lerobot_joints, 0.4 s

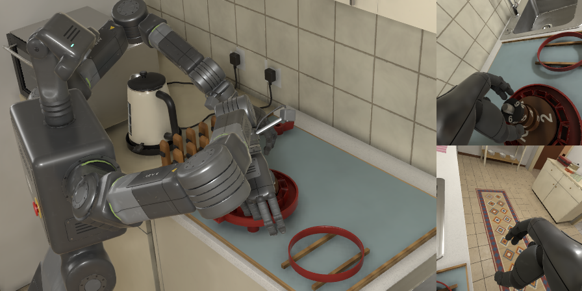R joints 142 53 -127 128 -80 115 -1, 329 -343 276, 26 -11 -96, -39 -92 0, 59, tips 15 10 125, 23 84 125, 6 83 126, -10 40 66, -22 39 59. L joints 113 31 -109 112 75 -52 63, 450 21 197, -4 -6 -100, -88 48 0, 56, tips 15 -11 125, 24 -82 126, 6 -82 125, -10 -40 62, -22 -39 56. Torso joints 379. Base. Camera -188 -1380 1186, 31 79 -53, 91 -40 -7
{"right_j1.pos": 141.9, "right_j2.pos": 52.9, "right_j3.pos": -127.2, "right_j4.pos": 127.7, "right_j5.pos": -80.2, "right_j6.pos": 115.1, "right_j7.pos": -1.5, "right_grip.pos": 61, "right_thumb_x.pos": 14.7, "right_thumb_y.pos": 9.9, "right_thumb_z.pos": 124.6, "right_index_x.pos": 23.3, "right_index_y.pos": 83.7, "right_index_z.pos": 125.5, "right_middle_x.pos": 6.0, "right_middle_y.pos": 83.1, "right_middle_z.pos": 125.8, "right_ring_x.pos": -10.0, "right_ring_y.pos": 40.2, "right_ring_z.pos": 65.6, "right_little_x.pos": -21.6, "right_little_y.pos": 38.9, "right_little_z.pos": 59.2, "left_j1.pos": 112.8, "left_j2.pos": 31.5, "left_j3.pos": -109.2, "left_j4.pos": 112.3, "left_j5.pos": 74.7, "left_j6.pos": -51.9, "left_j7.pos": 62.5, "left_grip.pos": 58, "left_thumb_x.pos": 15.2, "left_thumb_y.pos": -11.1, "left_thumb_z.pos": 124.7, "left_index_x.pos": 23.9, "left_index_y.pos": -82.2, "left_index_z.pos": 125.6, "left_middle_x.pos": 6.0, "left_middle_y.pos": -81.7, "left_middle_z.pos": 125.4, "left_ring_x.pos": -9.9, "left_ring_y.pos": -40.0, "left_ring_z.pos": 61.9, "left_little_x.pos": -21.7, "left_little_y.pos": -39.4, "left_little_z.pos": 56.4, "t1.pos": 379.1, "forward.pos": 0.0, "left.pos": 0.0, "turn_left.pos": 0.0}

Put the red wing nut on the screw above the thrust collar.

{"right_j1.pos": 141.9, "right_j2.pos": 52.9, "right_j3.pos": -127.1, "right_j4.pos": 127.7, "right_j5.pos": -80.2, "right_j6.pos": 115.2, "right_j7.pos": -1.5, "right_grip.pos": 61, "right_thumb_x.pos": 14.7, "right_thumb_y.pos": 10.2, "right_thumb_z.pos": 124.6, "right_index_x.pos": 23.3, "right_index_y.pos": 83.6, "right_index_z.pos": 125.5, "right_middle_x.pos": 6.0, "right_middle_y.pos": 82.8, "right_middle_z.pos": 125.8, "right_ring_x.pos": -10.1, "right_ring_y.pos": 40.2, "right_ring_z.pos": 65.6, "right_little_x.pos": -21.1, "right_little_y.pos": 39.0, "right_little_z.pos": 58.9, "left_j1.pos": 116.2, "left_j2.pos": 32.2, "left_j3.pos": -109.5, "left_j4.pos": 111.3, "left_j5.pos": 77.8, "left_j6.pos": -53.4, "left_j7.pos": 62.5, "left_grip.pos": 59, "left_thumb_x.pos": 14.9, "left_thumb_y.pos": -10.6, "left_thumb_z.pos": 124.7, "left_index_x.pos": 23.9, "left_index_y.pos": -82.4, "left_index_z.pos": 125.6, "left_middle_x.pos": 5.9, "left_middle_y.pos": -81.9, "left_middle_z.pos": 125.4, "left_ring_x.pos": -9.9, "left_ring_y.pos": -40.6, "left_ring_z.pos": 66.1, "left_little_x.pos": -21.2, "left_little_y.pos": -39.3, "left_little_z.pos": 58.8, "t1.pos": 378.7, "forward.pos": -0.1, "left.pos": -0.1, "turn_left.pos": 0.0}
